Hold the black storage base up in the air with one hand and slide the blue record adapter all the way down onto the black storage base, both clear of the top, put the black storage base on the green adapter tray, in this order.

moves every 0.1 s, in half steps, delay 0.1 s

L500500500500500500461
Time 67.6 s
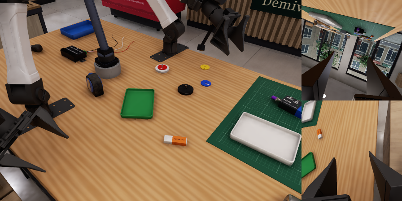C539 R452591322574566486468517407075 L576592429551535422581512558075

R503500505496496501500 L492502497504502501500
R507498509490490503500 L479504489510506501500
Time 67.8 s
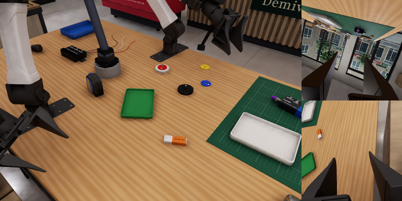C539 R453591322574566486468517407075 L576592429551536422581512558050

R514496518477482505500 L459506478522514505500
R524496530465470507500 L436508467533522507500
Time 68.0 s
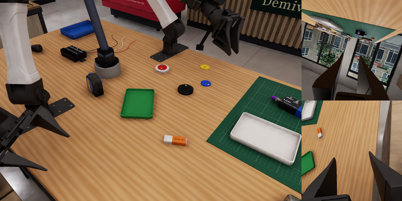C539 R453591323574566486472512405075 L573593427548540422582511556036

R531496539454462508500 L419514460539528508500
R533496541450458509500 L409522459545530508500
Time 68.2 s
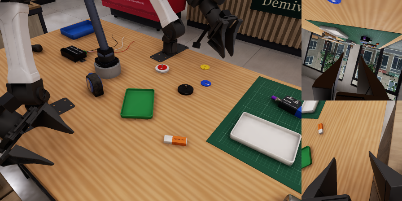C539 R456590326574566486482499402075 L566594424540551424586506550036

R532494543448458509500 L407528461547530511500
R534494543448458511500 L409532461547530511500
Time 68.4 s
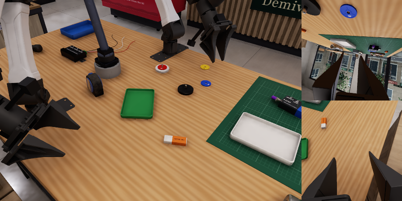C539 R459589331574565485497481402075 L557597419530563429591502541036

R534494543448456511500 L410532463545530508500
R534496545448456511500 L412532463543530508500
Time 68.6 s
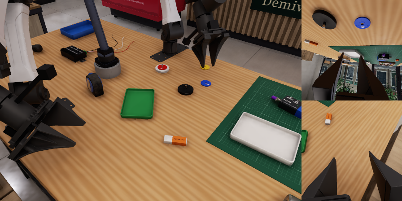C539 R463588335574565484512464407075 L548600415521575437595500532036

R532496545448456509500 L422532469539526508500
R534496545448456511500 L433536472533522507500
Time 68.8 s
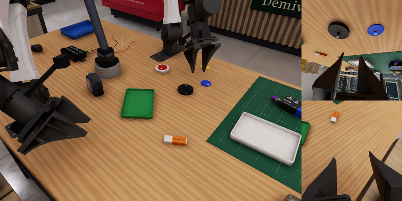C539 R466588339575565484526449418075 L540603412513583446598499522036

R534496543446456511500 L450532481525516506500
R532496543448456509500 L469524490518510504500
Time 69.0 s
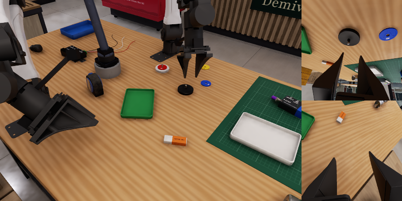C539 R470587344575564484540437433075 L534606409507589455599499515036

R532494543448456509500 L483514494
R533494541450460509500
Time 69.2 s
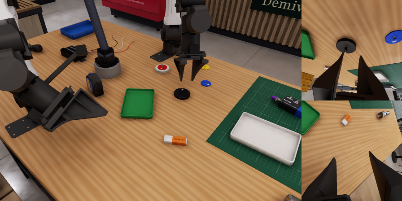C539 R473587348576564484550428452075 L531608408505591459599500512036

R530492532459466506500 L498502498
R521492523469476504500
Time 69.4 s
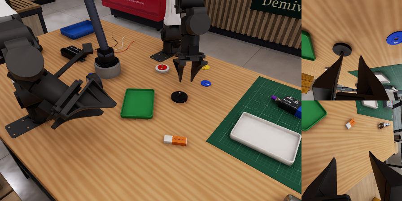C539 R476587352576563484558424471075 L531609408505591460599500512036

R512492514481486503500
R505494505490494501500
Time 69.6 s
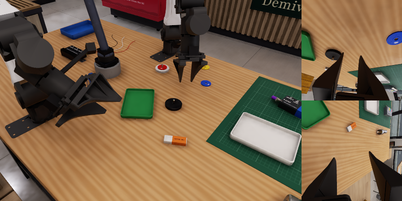C539 R478586354576563484561422482075 L531609408505592460599500512036

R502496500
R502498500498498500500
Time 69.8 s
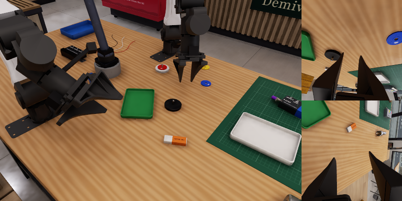C539 R478586354576563483561422485075 L531609408505592460599500512036

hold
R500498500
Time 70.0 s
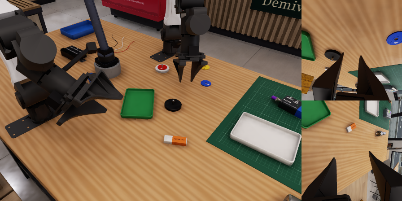C539 R478586354576563484561422485075 L531609408505592460599500512036

L495498489500502500500
L487492478500504500500
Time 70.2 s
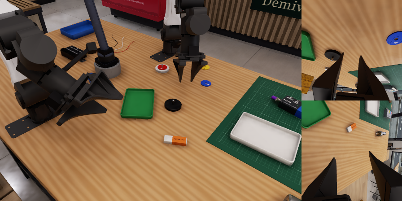C539 R478586354576563483561422485075 L531609408504592460599500511036

L476486456498508498500
L464484436496512497500
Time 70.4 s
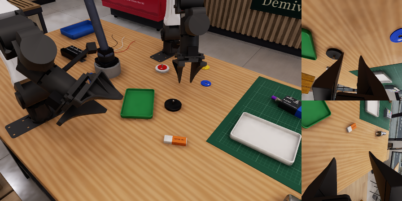C539 R478586354576563484561422485075 L529608405504591460600500510036

L460488428496514497500
L461496430498514498500
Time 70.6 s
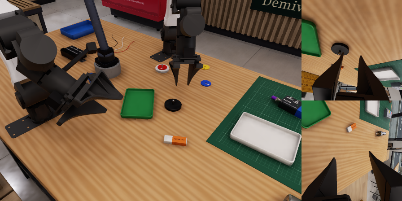C539 R478586354576563484561422485075 L525606398503591458600499505036

L467502445500512498500
L477504460500508500500
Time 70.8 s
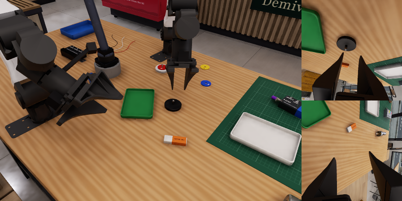C539 R478586354576563484561422485075 L522606392502590457600498500036

L487504480500504500500
hold
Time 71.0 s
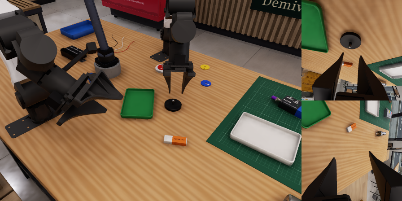C539 R478586354576563484561422485075 L520606389501590457600499498036

L499502496
hold
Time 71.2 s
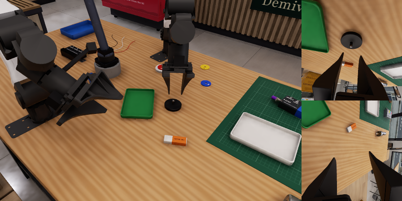C539 R478586354576563484561422485075 L520607388501590457600498498036

hold
L496504497
L497514495
L497528495
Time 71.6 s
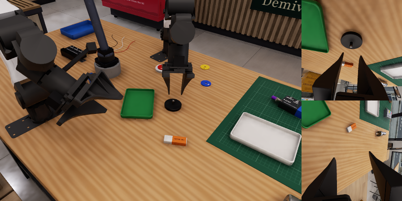C539 R478586354576563484561422485075 L520607388501590457600498498036

L494540499500500500500
L494540501
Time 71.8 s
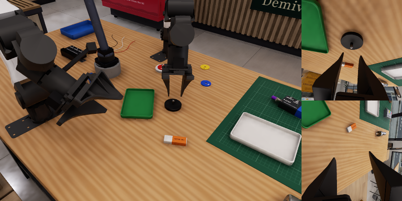C539 R478586354576563484561422485075 L519609387501590457600498498036

L496528501
L500516500
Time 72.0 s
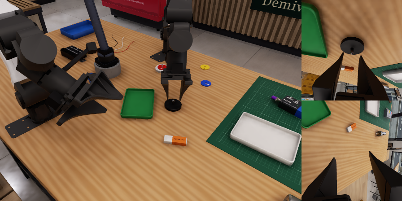C539 R478586354576563484561422485075 L519613388500590457600498498036

L500508500
hold
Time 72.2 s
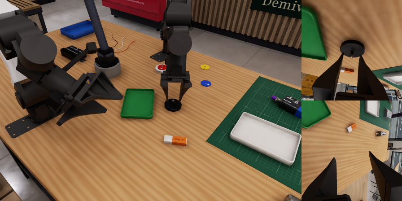C539 R478586354576563484561422485075 L519614387500590457600499498036

L500504502500500500464
hold
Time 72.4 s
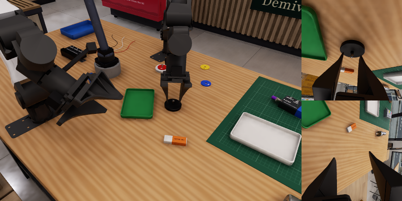C539 R478586354576563484561422485075 L519614387500590456600499498036

hold
hold
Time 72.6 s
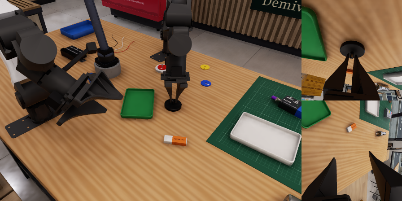C539 R478586354576563484561422485075 L519615387500590456600499498006

hold
hold
R507496507490496497500 L500492500
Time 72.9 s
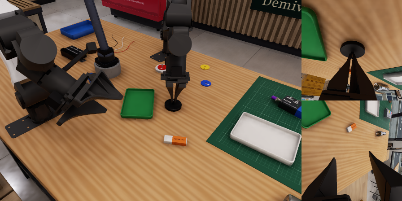C539 R478586354576563484561422485075 L519615387500590457600499498006

R516492516481490491500 L498480500
R526490532463484487500 L496454499
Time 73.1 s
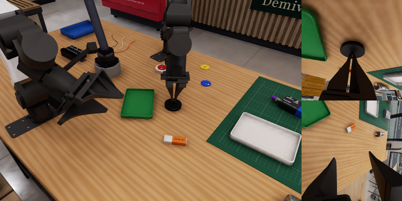C539 R479585355577561482560421490075 L519614388500590457600499498006

R536492543450478483500 L499426496496498501500
R541490552442474480500 L499402492491496505500
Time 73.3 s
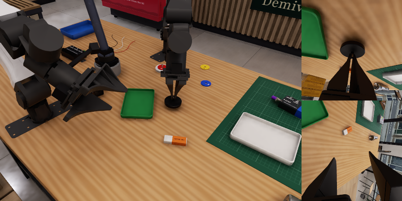C539 R482584359581555479556418504075 L519610389500591459600499498006

R545488555439472477500 L497392494491494505500
R546484559437470475500 L500388500491492507500
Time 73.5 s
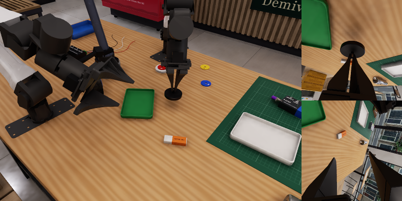C539 R486583364587544477549417526075 L518601388500590456600500499006

R546484561437470475500 L505390507491492507500
R546484561437470477500 L511400520493492505500
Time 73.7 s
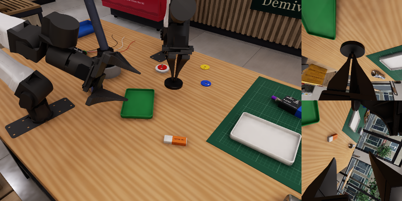C539 R491582370592531478538421548075 L519591388499589454600502502006

R546484563437470477500 L518408533493492505500
R546486563437470477500 L524426546
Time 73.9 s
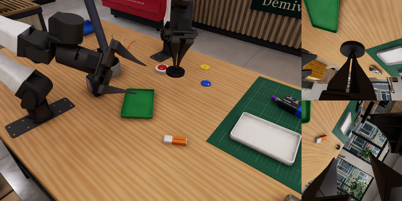C539 R496580376596519482527431568075 L520582391499588453600504505006

R544488563437470477500 L527442552
R544490563437470477500 L520462543
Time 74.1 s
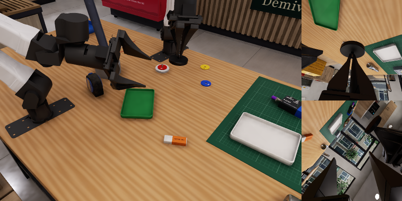C539 R500578382599508489514446583075 L522576396499588453600505506006

R541490564437470477500 L514474532496500501500
R540492562439472477500 L506486517
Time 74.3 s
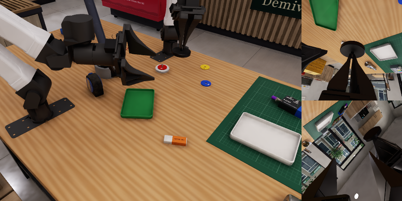C539 R505577388600498499501465594075 L524573400499588452600505506006

R538492558442474480500
R530492545456480484500
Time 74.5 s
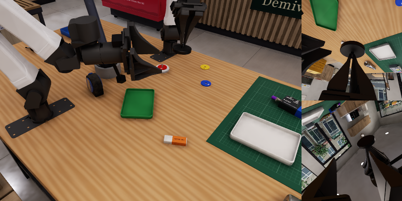C539 R509576394599491509489486598075 L525572401498588452600505506006

R522492531471486488500
R512496518485494494500
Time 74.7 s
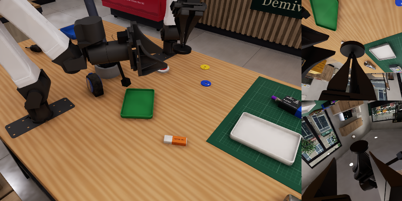C539 R511575398598488517483501599075 L525572401498588452600505506006

hold
hold
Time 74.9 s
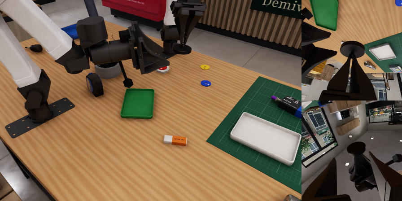C539 R512575399597487519482505598075 L525572401498588452600505506006

hold
R509494505498498498500
R521492511495498495500
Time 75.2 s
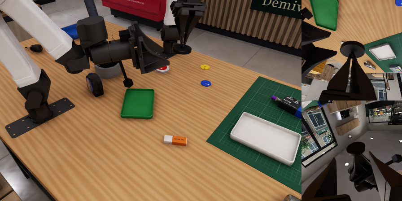C539 R512575399597487519482505598075 L525572401498588452600505506006

R533488521493500493500
R543486522493500493500
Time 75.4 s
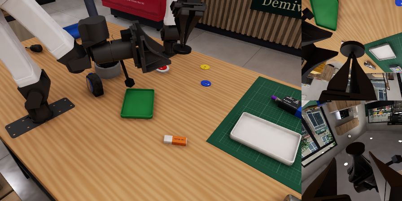C539 R514575400597486520481507598075 L525572401498588452600505506006

R548488519493500495500
R547492513
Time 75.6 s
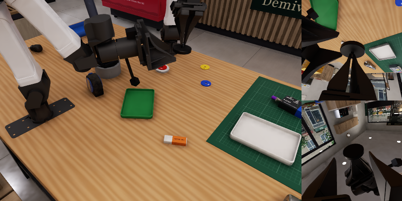C539 R518574402597485520481510598075 L525572401498588452600505506006

R537498509498500498500
R525500508
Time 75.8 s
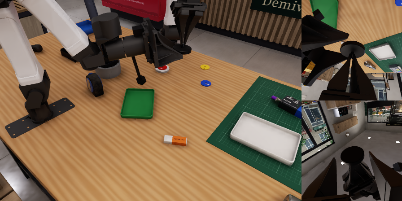C539 R522573403597484520482512598075 L525572401498588452600505506006

R513500506
R505498505
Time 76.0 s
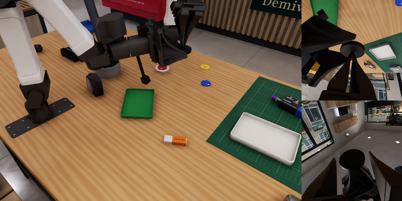C539 R525573404597484520482512598075 L525572401498588452600505506006

hold
hold
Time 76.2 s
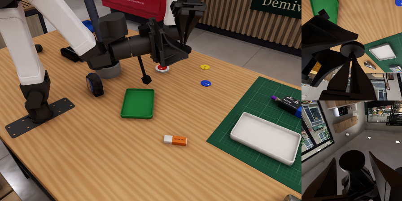C539 R525573404597483520482512598075 L525572401498588452600505506006

R502498500498500500469
hold
hold
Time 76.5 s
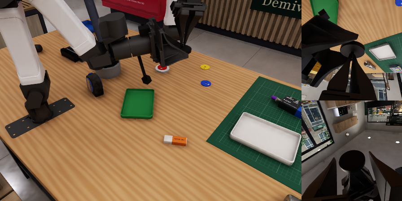C539 R526573404597484520482512598075 L525572401498588452600505506006

hold
hold
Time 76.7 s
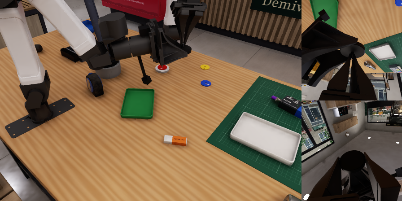C539 R526573404597484520482512598055 L525572401498588452600505506006

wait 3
L500496498498500500514
hold
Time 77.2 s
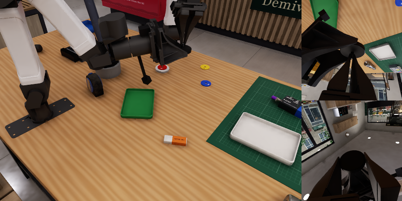C539 R526573404597484520482512598055 L525572401498588452600505506010

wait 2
L502492500
L502484500
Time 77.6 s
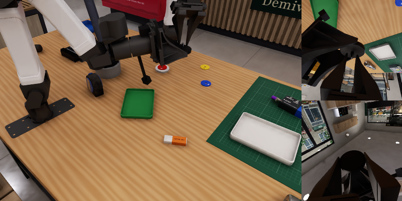C539 R526573404597484520482512598055 L525572401498588452600505506020

L507472505
L519464511
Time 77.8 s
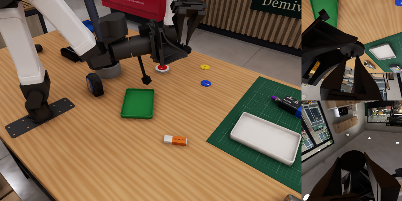C539 R526573404597484520482512598055 L525571401499588452600505506020

L537468523500496500500
R502496502 L556482536502492500500
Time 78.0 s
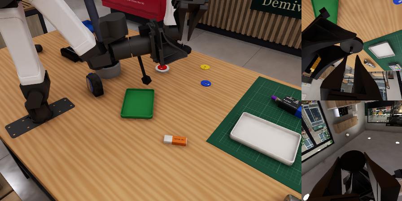C539 R526573404597484520482512598055 L527568402499587451600505506020

L572500548506486499534
L581520554508478497500
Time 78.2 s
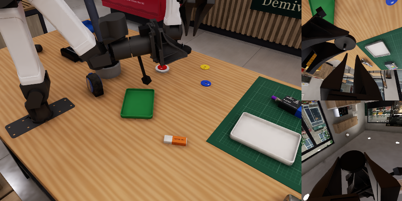C539 R526573404597484520482512598055 L532566406500588452599505509020

L576548551508476497500
L559574543508476499500
